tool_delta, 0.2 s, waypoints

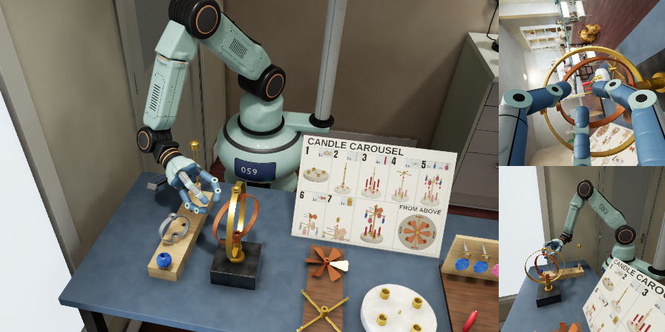R -96 708 785, 63 25 -74, 29 80 52, 28, tips 0 -22 147, 19 11 147, -19 11 147. Base. Camera 1769, 1 60 80, 100 -1 0

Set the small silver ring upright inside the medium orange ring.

R508510482497503483501t500500500i499500500m499500500 B500500500
